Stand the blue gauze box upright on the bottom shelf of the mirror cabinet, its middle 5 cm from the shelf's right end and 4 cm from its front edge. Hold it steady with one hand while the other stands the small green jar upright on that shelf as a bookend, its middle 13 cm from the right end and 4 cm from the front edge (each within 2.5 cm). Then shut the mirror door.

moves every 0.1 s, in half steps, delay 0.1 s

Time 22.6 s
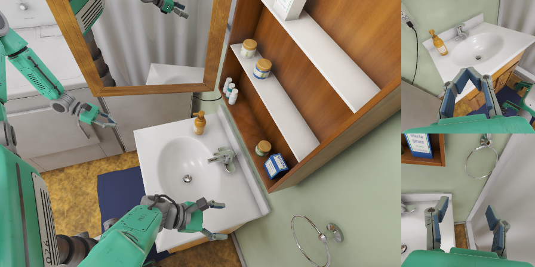C558 R531671280589546501501499400072e470575234 L418710393590539481479500402000e343607409

L440442569499500496500e521436468
L443440571499498496500e518446471
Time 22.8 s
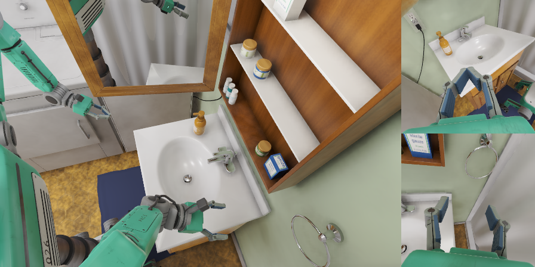C558 R531671280589546501501499400072e470575234 L411704400590538481479500402000e345600405

L445440570e515456474
L461432563501500496500e512458473
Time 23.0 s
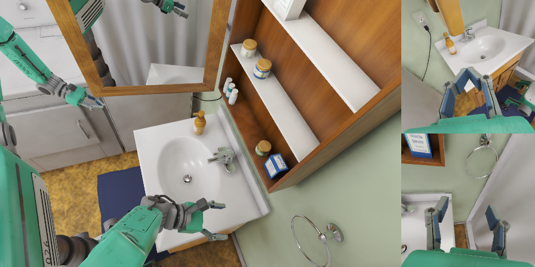C558 R531671280589546501501499400072e470575234 L406699406591537481480499402000e346597403

L482420554e515456468
L513414534e521450462
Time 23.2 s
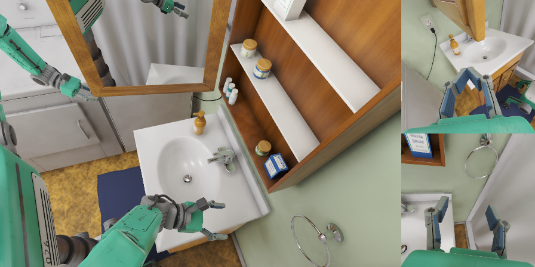C558 R531671280589546501501499400072e470575234 L402692413591536481480499402000e347592400

L541416510e525450459
L551430488
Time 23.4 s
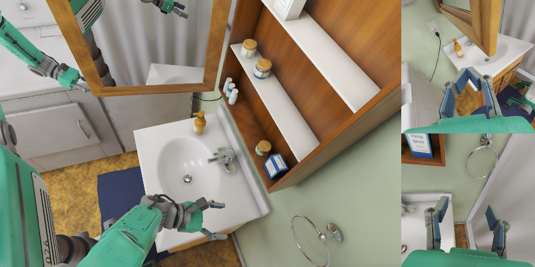C558 R530671281589546501501499400072e470575234 L404683417591536481479500402000e349586396

L544446473502502499500
L529468459501506502500
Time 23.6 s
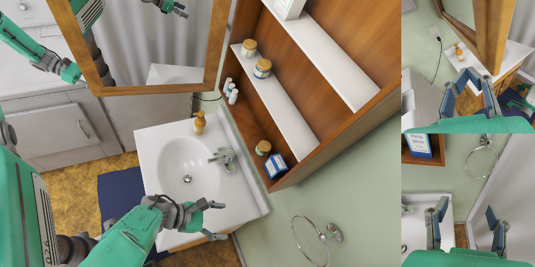C558 R531671280589546501501499400072e470575234 L411675414591537480479500402000e353579388

L516486445502510506500
L513498429502516508500
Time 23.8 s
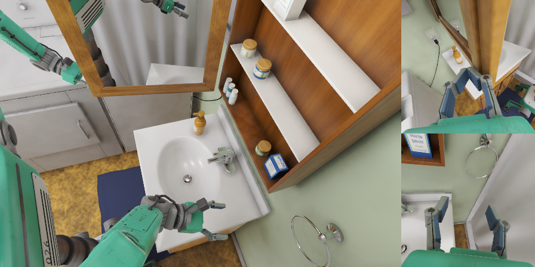C558 R531671280589546501501499400072e470575234 L413674408589539477475500403000e356576385

L516502417504522511500e528482476
L520504412507526515500e533480473
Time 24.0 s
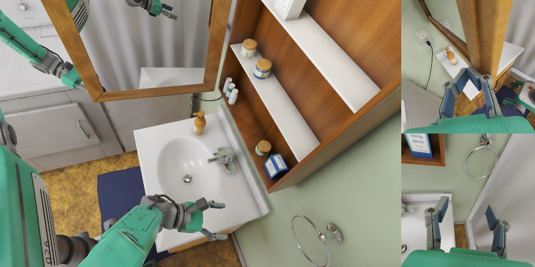C558 R531671280589546501501499400072e470575234 L415675400586543471468500405000e359573382

L523502409507526515500
L528502403507528515500
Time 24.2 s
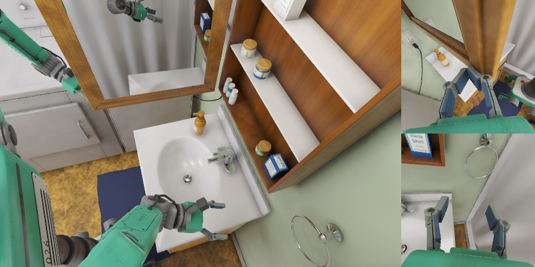C558 R531670280589546501501499400072e470575234 L417676390580548464458500409000e363570378

L533502399506530513500
L539502399505530509500e549488470
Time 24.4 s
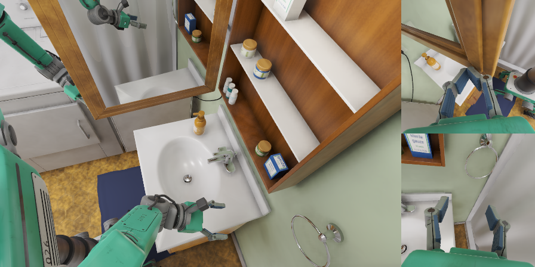C558 R531671280589546501501499400072e470575234 L421676379573553456448500414000e369568373

L546500399501530504500e542496480
L551498404497530499500e542504495
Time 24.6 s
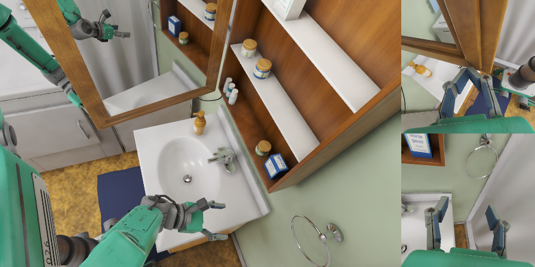C558 R531671280589546501501499400072e470575234 L426677368566555449439500421000e374567370

L555498409494530494500e545512509
L560496412491530490500e548522520
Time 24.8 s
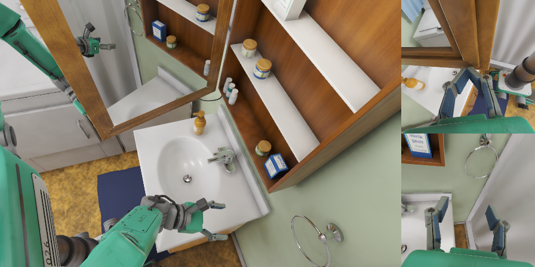C558 R531671280589546501501499400072e470575234 L431677360562554443432500426000e376567370

L565496414488530489500e555526522
L571496421488526489500e562528518
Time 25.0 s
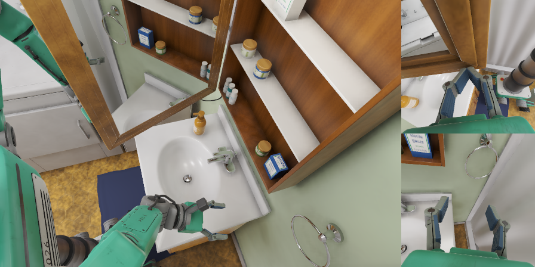C558 R531671280589546501501499400072e470575234 L440677348555548432422499437000e385570372

L576494423491518490500e562528510
L582494428494506494500
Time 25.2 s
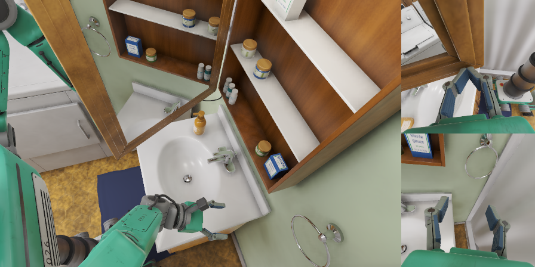C558 R531671280589546501501499400072e470575234 L446677342551545427418499443000e388572373

L586494433496494495500
L585492443499482496500
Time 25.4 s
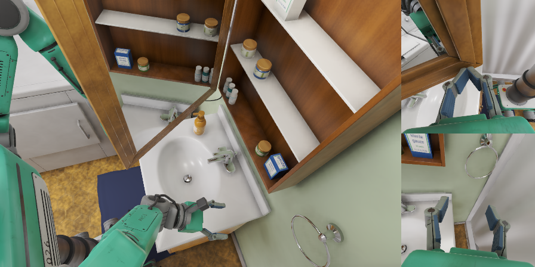C558 R531671280589546501501499400072e470575234 L458677332552542426418500443000e398575371

L582492455500470500500
L574492464503464503500
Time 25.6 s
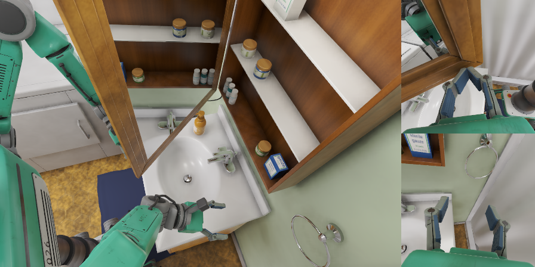C558 R531671280589546501501499400072e470575234 L465677328557542429422500438000e400575370

L569492472505460503500
L564492477505460503500
